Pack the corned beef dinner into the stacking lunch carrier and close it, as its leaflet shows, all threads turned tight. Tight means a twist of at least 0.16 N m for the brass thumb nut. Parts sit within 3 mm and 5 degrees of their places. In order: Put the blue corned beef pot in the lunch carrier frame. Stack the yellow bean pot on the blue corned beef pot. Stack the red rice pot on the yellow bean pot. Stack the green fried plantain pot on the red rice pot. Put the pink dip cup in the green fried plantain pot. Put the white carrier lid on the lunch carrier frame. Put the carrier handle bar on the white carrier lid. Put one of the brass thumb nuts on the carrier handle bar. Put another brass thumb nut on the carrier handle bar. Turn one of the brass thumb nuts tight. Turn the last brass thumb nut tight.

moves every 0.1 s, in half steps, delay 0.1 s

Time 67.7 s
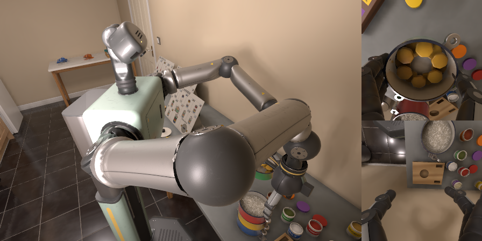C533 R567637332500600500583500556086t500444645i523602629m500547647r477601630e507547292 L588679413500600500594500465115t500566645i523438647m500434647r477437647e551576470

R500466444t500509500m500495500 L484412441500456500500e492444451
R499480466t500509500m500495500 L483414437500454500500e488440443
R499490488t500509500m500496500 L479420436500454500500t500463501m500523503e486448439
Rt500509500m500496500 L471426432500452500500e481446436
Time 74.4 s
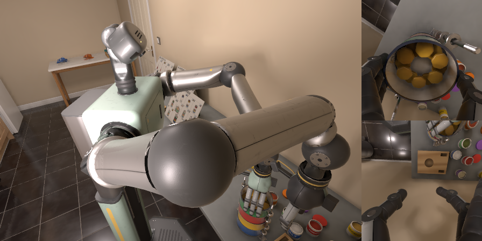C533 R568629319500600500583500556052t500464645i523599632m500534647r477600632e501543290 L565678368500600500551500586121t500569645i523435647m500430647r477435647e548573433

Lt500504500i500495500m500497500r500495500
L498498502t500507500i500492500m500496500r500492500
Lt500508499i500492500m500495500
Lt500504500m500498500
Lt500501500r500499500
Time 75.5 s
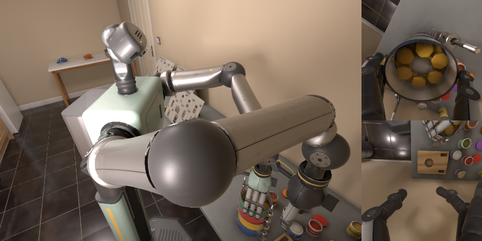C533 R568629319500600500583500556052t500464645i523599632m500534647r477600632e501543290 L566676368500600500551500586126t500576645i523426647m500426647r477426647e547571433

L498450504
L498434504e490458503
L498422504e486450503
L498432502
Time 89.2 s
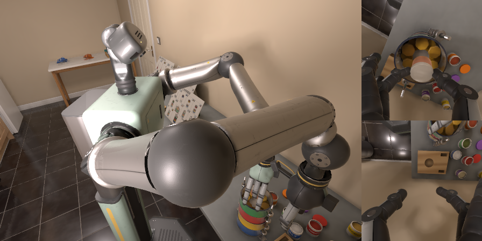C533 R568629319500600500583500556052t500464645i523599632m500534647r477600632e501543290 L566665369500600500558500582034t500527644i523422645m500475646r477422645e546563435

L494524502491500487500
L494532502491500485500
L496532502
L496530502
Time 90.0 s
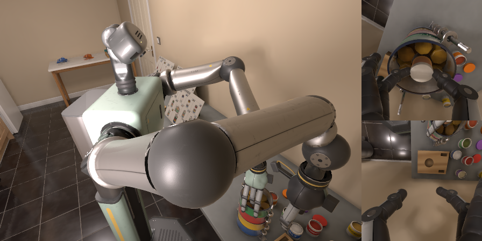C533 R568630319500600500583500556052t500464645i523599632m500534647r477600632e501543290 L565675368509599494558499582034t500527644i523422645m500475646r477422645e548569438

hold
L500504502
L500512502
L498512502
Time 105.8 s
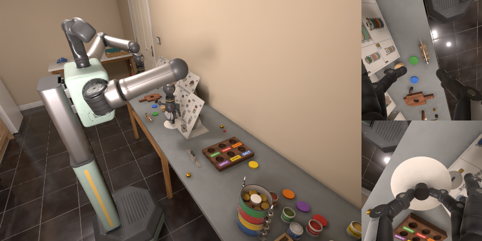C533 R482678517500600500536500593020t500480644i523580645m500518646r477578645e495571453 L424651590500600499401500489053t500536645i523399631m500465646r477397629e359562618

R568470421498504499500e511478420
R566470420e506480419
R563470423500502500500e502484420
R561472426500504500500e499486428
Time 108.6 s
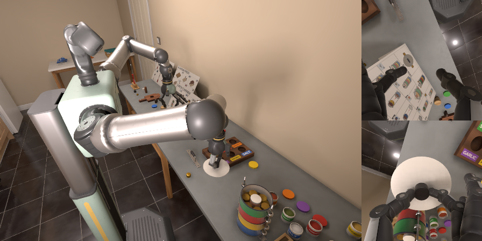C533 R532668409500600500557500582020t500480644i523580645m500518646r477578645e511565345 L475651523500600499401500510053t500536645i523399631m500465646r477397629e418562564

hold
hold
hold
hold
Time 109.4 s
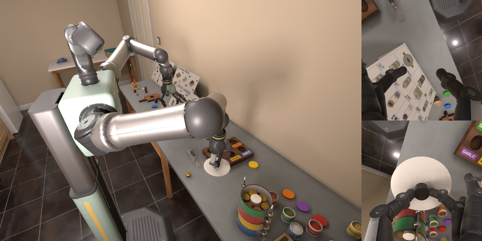C533 R535665406500600500557500582020t500480644i523580645m500518646r477578645e509564343 L476651522500600499401500510053t500536645i523399631m500465646r477397629e418562564

R539432441
R546430432
R552438430t500531485i500500499m500455470e478474474
R557448429e482478483
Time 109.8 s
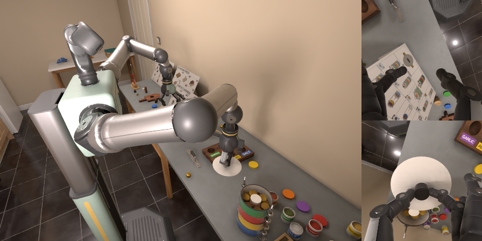C533 R545650392500600501557500582020t500480644i523580645m500518646r477578645e503558334 L476651522500600500401500510053t500536645i523399631m500465646r477397629e418562564

R561456426e488486489
R563470422498502499500t500531484i500498501e494494494
R563484422
R553510431
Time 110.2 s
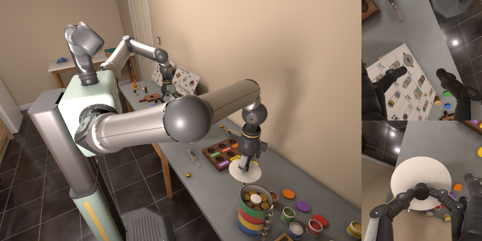C533 R559644375500600500558500581020t500480644i523578645m500518646r477578645e501556331 L476651522500600500401500510053t500536645i523399631m500465646r477397629e418562564

R543534446
R523548469
R505544491
R496524500
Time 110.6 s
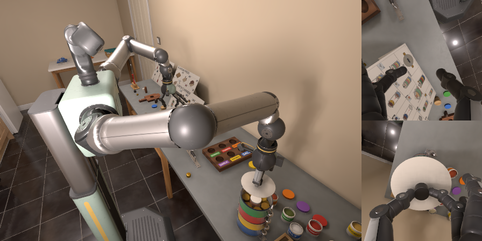C533 R565653367500600500558500581020t500480644i523577645m500518646r477578645e503562331 L476651522500600500401500510053t500536645i523399631m500465646r477397629e418562564

R495506502
hold
hold
R501512494503500499500
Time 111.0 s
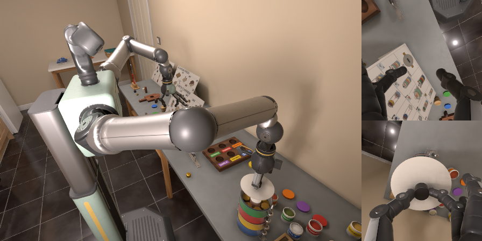C533 R565654368500600500558500581020t500480644i523577645m500518646r477578645e503562331 L476651522500600500401500510053t500536645i523399631m500465646r477397629e418562564

R504528488505500498500e501512494
R501538489504500497500
R497540496
R497534501e510532499
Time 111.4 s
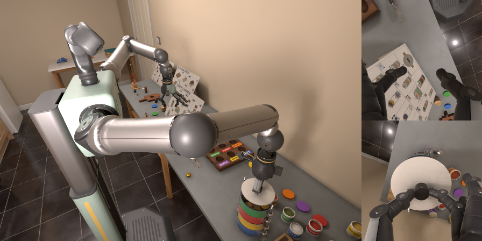C533 R565662366501600502558498581020t500480644i523577645m500518646r477578645e504566329 L476651522500600500401500510053t500536645i523399631m500465646r477397629e418562564

R497524501e511530501
R498518499
R497512501
R496510500
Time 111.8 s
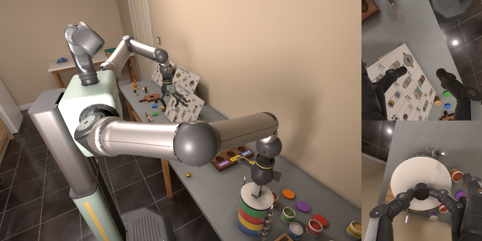C533 R566667366501600502558498581020t500480644i523577645m500518646r477578645e505570328 L476651522500600500401500510053t500536645i523399631m500465646r477397629e418562564

R496508500
R498504499
hold
hold
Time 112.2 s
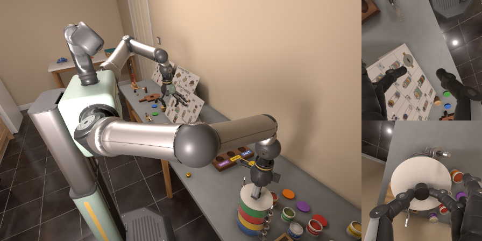C533 R565668366501600502558497581020t500480644i523577645m500518646r477578645e505571328 L475651522500600500401500510053t500536645i523399631m500465646r477397629e418562564

R498500499t500517494m500474488
R498498499t500501500m500499500
Rt500499500m500500501
Rm500500499
Rt500499499m500500499
hold
R497498501t500496500m500503500
Rt500496500m500503500
hold
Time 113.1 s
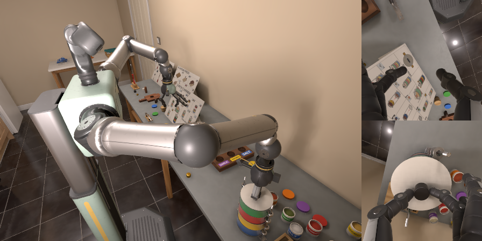C533 R565668366501600502558498581028t500476644i523577645m500522646r477578645e505571328 L476651522500600500401500510053t500536645i523399631m500465646r477397629e418562564

Rt500499500i500511494m500502500r500511494
R498496499t500500501i500514492r500517491
R498486499i500517490
R498474499i500513491m500501500r500512492
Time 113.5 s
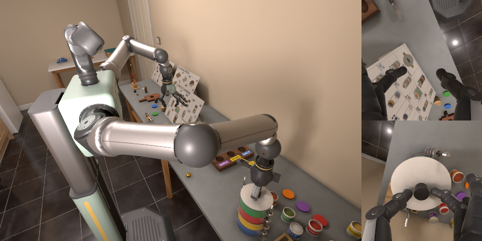C533 R566668366501600502558498581033t500474644i523585641m500524647r477587640e505570328 L476651522500600500401500510053t500536645i523399631m500465646r477397629e418562564

R496460500i500510492r500509493
R496452500i500508494r500507494
R498450499i500505496
R498456499t500499500i500503498r500502498
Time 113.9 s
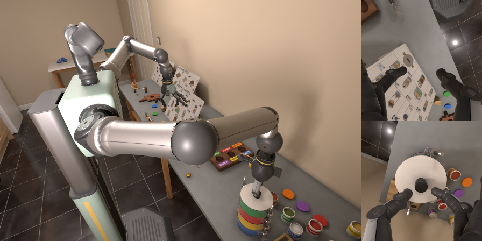C533 R565660366501600502558497581033t500474645i523600631m500525647r477600631e503567328 L476651522500600500401500510053t500536645i523399631m500465646r477397629e418562564

R497474501
R498490499i500502498r500501499
R498498499i500501499
hold
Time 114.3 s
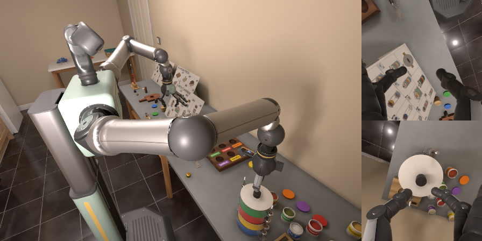C533 R565654366501600502558497581034t500473645i523602630m500525647r477602629e503565328 L476651522500600500401500510053t500536645i523399631m500465646r477397629e418562564

hold
Rt500493502i500498501m500507502r500496503
Rt500477505i500490508m500523504r500487510
Rt500461502i500481512m500534502r500478514
Rt500462499i500483510m500540498r500477514
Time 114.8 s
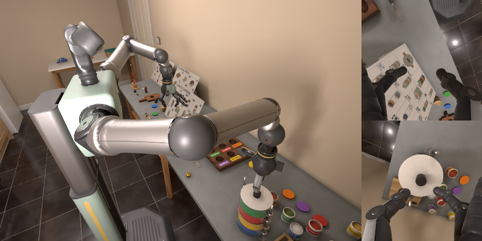C533 R565654366501600502558498581049t500467647i523596635m500533649r477598633e503565328 L476651522500600500401500510053t500536645i523399631m500465646r477397629e418562564

Rt500469495i500484507m500529496r500483509
hold
Rt500490497
hold
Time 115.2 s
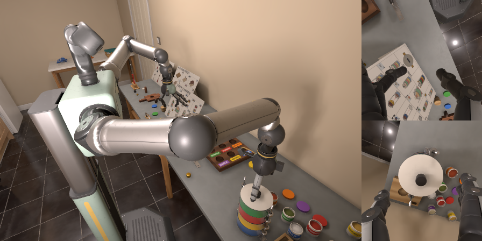C533 R565654366501600502558498581126t500428646i523574648m500572647r477575646e503565328 L476651522500600500401500510053t500536645i523399631m500465646r477397629e418562564

R496498503t500500499i500499499m500499499r500498500
R487498516500494500500t500505500i500495500m500495500r500494500
R473498533500484500500t500509500i500492500m500492500r500492500e501488510
R459498555500474500500t500510500i500491500m500490500r500490500
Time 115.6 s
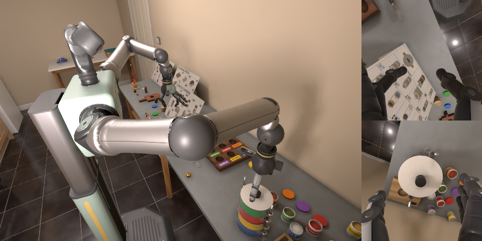C533 R564654369501600502555498583124t500428645i523570647m500570647r477570647e503564328 L476651522500600500401500510053t500536645i523399631m500465646r477397629e418562564

R447500573498468499500t500510500i500490500m500490500r500490500
R443506580498462499500t500508500i500490500m500490500r500490500
R442510582500458500500t500506500i500489500m500490500r500490500
R444518581500456500500t500506500i500489500m500489500r500489500
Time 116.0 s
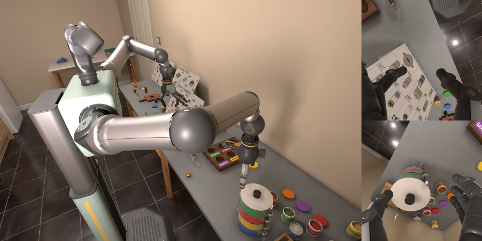C533 R554655383501600501535498594103t500438646i523559647m500559647r477559647e504562331 L476651522500600500401500510053t500536645i523399631m500465646r477397629e418562564

R446526582500452500500t500506500i500489500m500489500r500489500e521496550
R451530582500446500500t500507499i500489500m500489500r500489500e523500558
R452534581500444500500t500508499i500488500m500489500r500489500e522502560
R453538579502442501500t500509500i500489500m500489500r500489500
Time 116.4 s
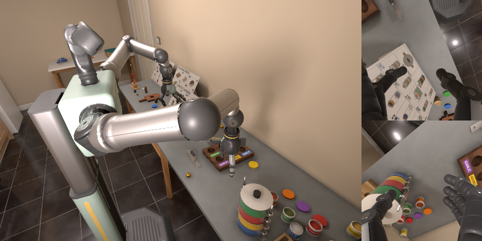C533 R542662403501600501493499600080t500446645i523544647m500544647r477544647e509562344 L476651522500600500401500510053t500536645i523399631m500465646r477397629e418562564

R455540578500440500500t500510500i500495500m500495500r500496500
R456544581500436500500t500510500i500496500m500495500r500495500
R456544581500436500500t500510500
R457544579501438498500t500505500i500499500m500499500r500499500e513514582
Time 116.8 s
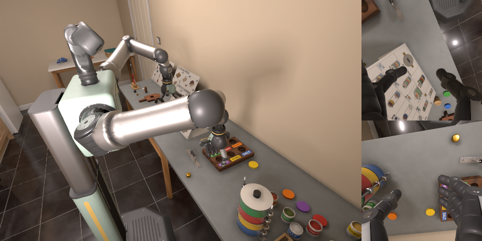C533 R534670419500600500454500589064t500455645i523537647m500537647r477537647e513564356 L476651522500600500401500510053t500536645i523399631m500465646r477397629e418562564

R457544579503436499500t500507499i500494499m500495499r500494499e508514586
R458542577502438501500t500501500i500499500m500499500r500499500
R458544577500438500500t500503500
R458544577501436498500t500502500
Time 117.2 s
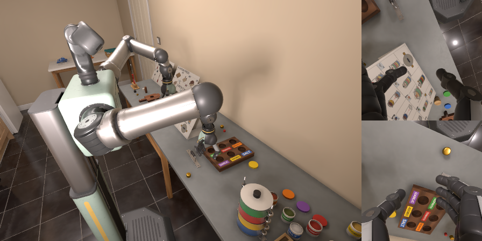C533 R524681439500600500415500553054t500461645i523533646m500533647r477533647e515569380 L476651522500600500401500510053t500536645i523399631m500465646r477397629e418562564

R458544577501436498500m500501500r500501500
R456546576500438500500e482526592
R459544576502438501500e475526591
R460544574502438501500e472532585
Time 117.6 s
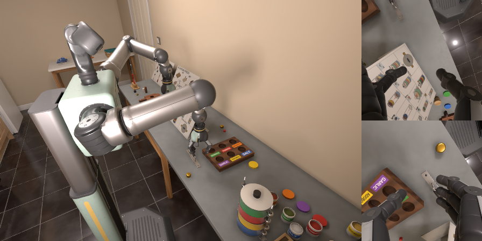C533 R516691457500600500400500507054t500463645i523534647m500534647r477534647e511575400 L476651522500600500401500510053t500536645i523399631m500465646r477397629e418562564

R462544570503442499500e474546573
R469536554501454498500e481554551
R477524538501468498500e486548534
R488512518502484501500
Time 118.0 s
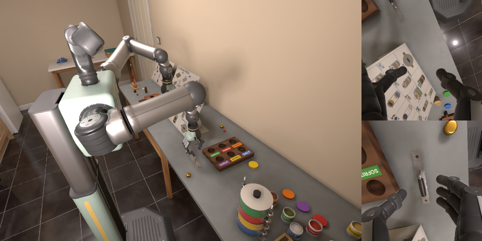C533 R509700471500600500405500467054t500463645i523534647m500534647r477534647e507584412 L476651522500600499401500510053t500536645i523399631m500465646r477397629e418562563

hold
hold
R499498497501500498500
hold
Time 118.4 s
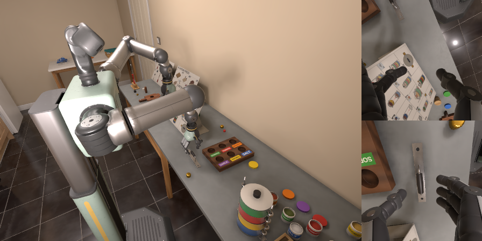C533 R508701473500600500407500463054t500463645i523534647m500534647r477534647e507585412 L476651522500600500401500510053t500536645i523399631m500465646r477397629e418562563

hold
hold
hold
R500498496
hold
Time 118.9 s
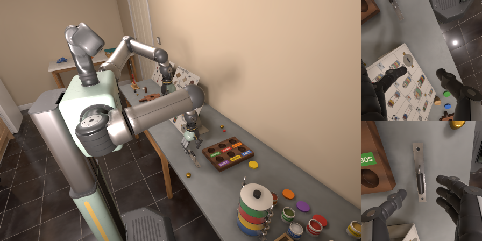C533 R508701473500600500407500463054t500463645i523534647m500534647r477534647e507585413 L476651522500600499401500510053t500536645i523399631m500465646r477397629e418562563

R498498495
hold
R499498497
hold
R500510500t500504500i500496500m500496500r500496500
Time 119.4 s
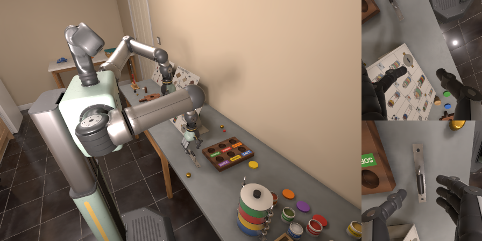C533 R508701473500600500407500463054t500463645i523534647m500534647r477534647e507585412 L476651522500600499401500510053t500536645i523399631m500465646r477397629e418562563

R500530504t500507500i500493500m500493500r500492500
R500542504t500510500i500490500m500490500r500489500e497550510
R500542500t500511500i500495500m500495500r500494500e498552504
R501532498t500505500i500495500m500495500r500494500e496536503
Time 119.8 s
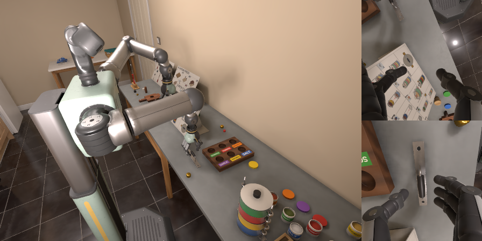C533 R509708474500600500407500463039t500470645i523527647m500527647r477526647e506593413 L475651522500600499401500510053t500536645i523399631m500465646r477397629e418562563

R499514497i500499500m500499500r500499500
Rt500506498i500495499m500495499r500495499
Rt500502500i500498500m500498500r500498500
Rt500504499r500497499
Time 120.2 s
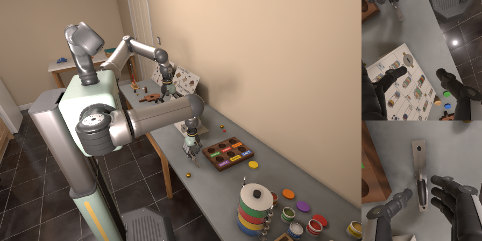C533 R509711474500600500407500463030t500476644i523523646m500523646r477522647e506595414 L476651522500600500401500510053t500536645i523399631m500465646r477397629e418562563

Rt500500501r500499500
Rt500503500i500496500m500496500r500496500
Rt500506500i500492500m500492500r500496500
Rt500504500i500495500r500495500
Rt500504500i500495500m500495500r500495500
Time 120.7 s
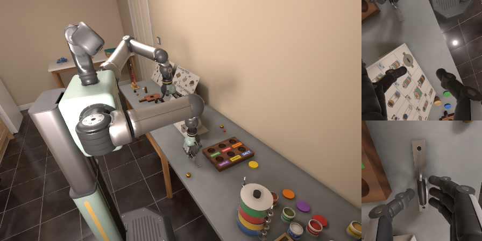C533 R509711474500600500407500463020t500480645i523518647m500518647r477518646e506595414 L476651522500600499401500510053t500536645i523399631m500465646r477397629e418562563

Rt500504500i500495500m500495500r500495500
Rt500504500
Ri500499500m500499500r500499500
Rt500509496i500496498m500495498r500495498
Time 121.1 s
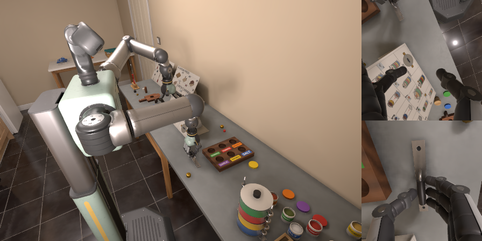C533 R509711474500600500407500463014t500483645i523514647m500514647r477514647e506595414 L476651522500600499401500510053t500536645i523399631m500465646r477397629e418562563

Rt500517492i500491496m500490496r500491496
Rt500518491i500490496m500489495r500490496
Ri500490496m500489495r500490496
Rt500518492m500489496
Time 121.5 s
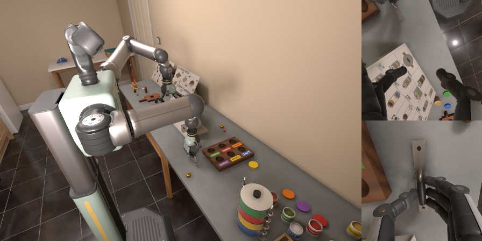C533 R509712474500600500407500463011t500485644i523513646m500513646r477512646e506595414 L476651522500600499401500510053t500536645i523399631m500465646r477397629e418562563

Ri500490496r500490496
Rt500519491
R499490497
R499478497
R499460497
R499438497
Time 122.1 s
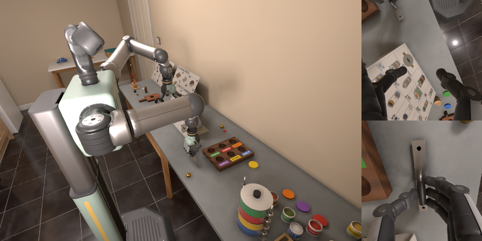C533 R509710474500600500407500463010t500485644i523513646m500513646r477512646e506594413 L476651522500600499401500510053t500536645i523399631m500465646r477397629e418562563

R502422488
R510410473t500518491m500488495
R519408453500502500500
R526416435
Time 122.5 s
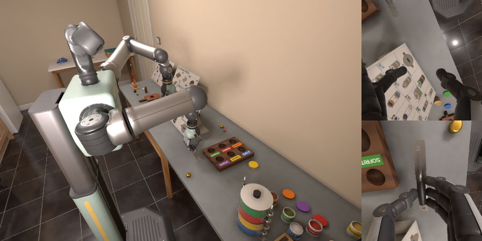C533 R510691470501600500407501463010t500485644i523513646m500513646r477512646e510579404 L475651522500600499401500510053t500536645i523399631m500465646r477397629e418562563

R530430423499504502500e517444427
R533438418e512446423
R535442414500504500500
R537444411
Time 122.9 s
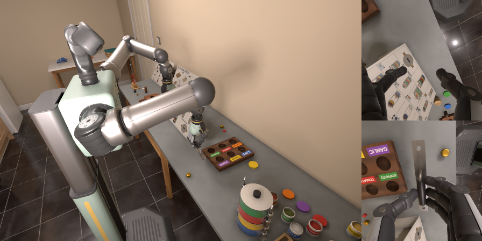C533 R517676453500600500406500466010t500485644i523513646m500513646r477512646e513567385 L476651522500600499401500510053t500536645i523399631m500465646r477397629e418562564

R538446409499504502500
R537450411
R538452409498504499500
R537452406
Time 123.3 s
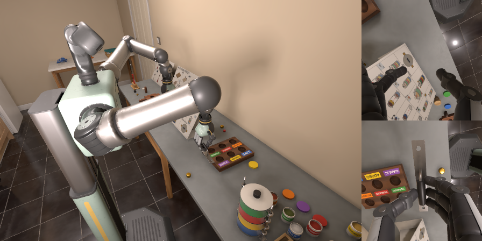C533 R525665434500600501405500468010t500485644i523513646m500513646r477512646e512560365 L476651522500600499401500510053t500536645i523399631m500465646r477397629e418562564

R536452408500502500500e480470423
R539452407500502500500
R538454409
R540456410497502501500
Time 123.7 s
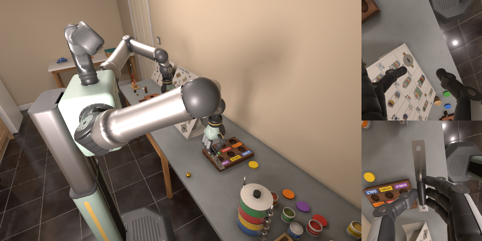C533 R534655414500600501405500470010t500485644i523513646m500513646r477512646e507555347 L476651522500600499401500510053t500536645i523399631m500465646r477397629e418562564

R542456409
R544458410500498500500e473486449
R545462408500496500500e474488456
R547466409498494499500e478492465
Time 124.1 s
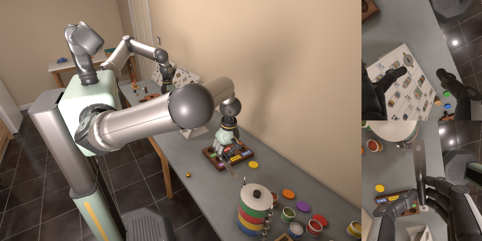C533 R543646394500600501405500469010t500485644i523513646m500513646r477512646e501552335 L476651522500600499401500510053t500536645i523399631m500465646r477397629e418562564

R550470409498494499500e483494473
R551474410500492500500e488496480
R551482410500490500500e492500486
R552492408498490499500e498506492
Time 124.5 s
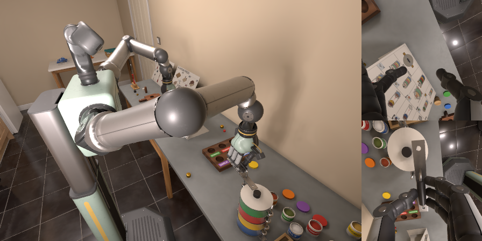C533 R554640374499600501407500464010t500485644i523513646m500513646r477512646e497551329 L476651522500600500401500510053t500536645i523399631m500465646r477397629e418562564

R545510422498492499500e504512497
R528536445498494499500e510520499
R513550471e514530496
R503550490e515536494
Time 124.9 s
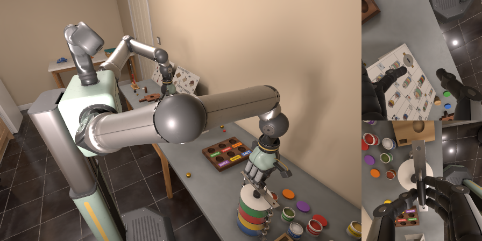C533 R563645359499600500409499459010t500485644i523513646m500513646r477512646e498556327 L476651522500600500401500510053t500536645i523399631m500465646r477397629e418562564

R498534499e510530494
R496514500
R497500501
hold
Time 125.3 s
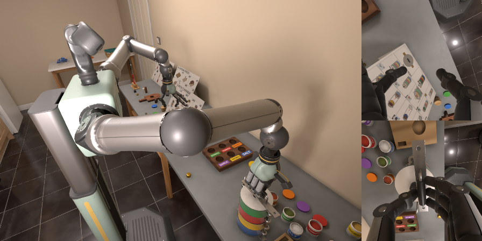C533 R563652358499600500409499459010t500485644i523513646m500513646r477512646e499560326 L476651522500600500401500510053t500536645i523399631m500465646r477397629e418562564

hold
hold
hold
R496496503
hold
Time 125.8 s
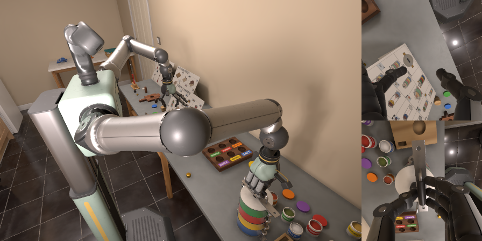C533 R563652358500600500409499459010t500485644i523513646m500513646r477512646e500560326 L476651522500600500401500510053t500536645i523399631m500465646r477397629e418562564

hold
R496498500
hold
R498498504
R503498520
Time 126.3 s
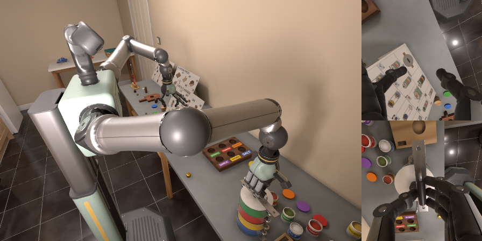C533 R563652359500600500409500459010t500485644i523513646m500513646r477512646e500560326 L476651522500600500401500510053t500536645i523399631m500465646r477397629e418562564

R507500533
R507502538500498500500
R507504533
R501506519
